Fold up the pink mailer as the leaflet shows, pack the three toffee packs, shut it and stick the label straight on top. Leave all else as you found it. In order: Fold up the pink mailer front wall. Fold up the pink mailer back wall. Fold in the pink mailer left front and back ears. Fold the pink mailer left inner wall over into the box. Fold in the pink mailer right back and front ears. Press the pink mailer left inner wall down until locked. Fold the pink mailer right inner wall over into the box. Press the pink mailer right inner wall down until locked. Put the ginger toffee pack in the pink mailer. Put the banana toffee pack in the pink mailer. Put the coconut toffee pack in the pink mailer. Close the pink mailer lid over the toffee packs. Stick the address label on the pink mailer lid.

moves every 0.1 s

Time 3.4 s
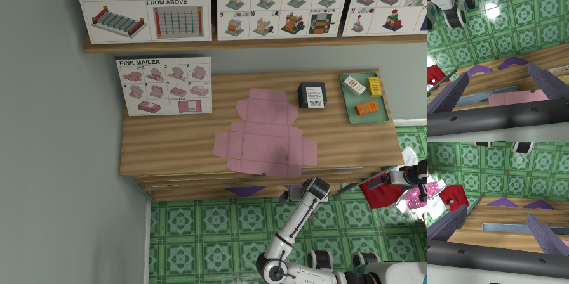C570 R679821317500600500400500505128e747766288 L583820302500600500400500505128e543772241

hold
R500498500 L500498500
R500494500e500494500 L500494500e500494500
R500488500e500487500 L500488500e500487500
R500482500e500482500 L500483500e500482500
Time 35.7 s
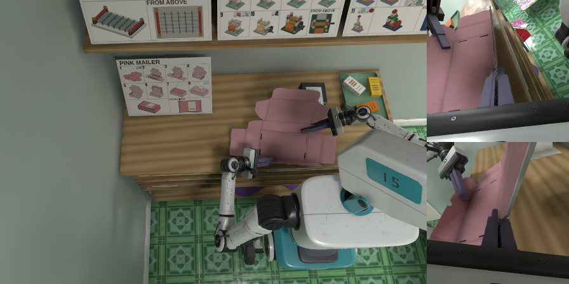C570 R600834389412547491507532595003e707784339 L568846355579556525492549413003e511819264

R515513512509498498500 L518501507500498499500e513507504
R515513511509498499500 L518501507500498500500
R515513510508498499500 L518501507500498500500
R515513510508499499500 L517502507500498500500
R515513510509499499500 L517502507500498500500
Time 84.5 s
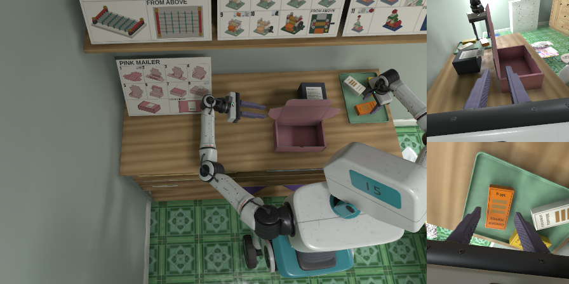C570 R691844425517599503475501597072e708769353 L555816403595531499499500400034e495800329

R501523501501500500500
R501521500
R501513500
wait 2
R499499500500500500468
R500500500
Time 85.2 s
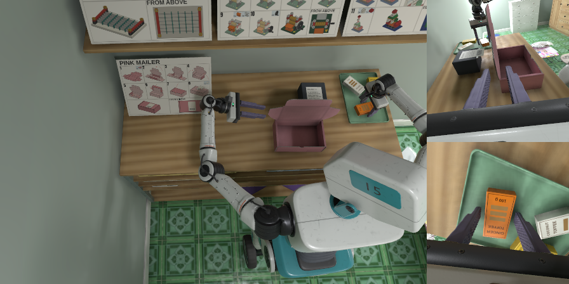C570 R691851425517598504475500597072e708773353 L555816403595531499499500400034e495800329

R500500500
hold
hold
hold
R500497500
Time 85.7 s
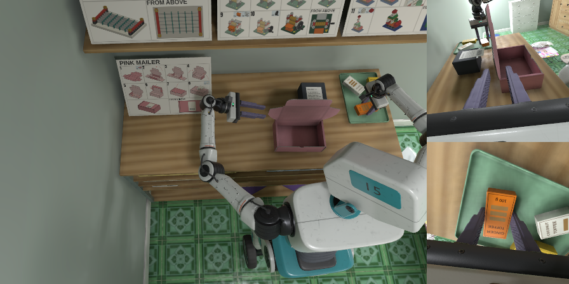C570 R691851425517598504475500597051e708773353 L555816403595531499499500400034e495800329

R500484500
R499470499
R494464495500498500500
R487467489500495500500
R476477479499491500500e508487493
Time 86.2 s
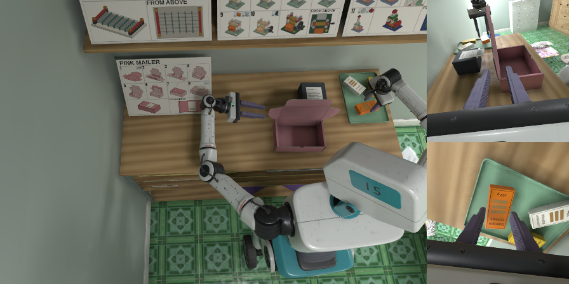C570 R687836421516598506470499595053e710767351 L555816403595531499499500400034e495800329

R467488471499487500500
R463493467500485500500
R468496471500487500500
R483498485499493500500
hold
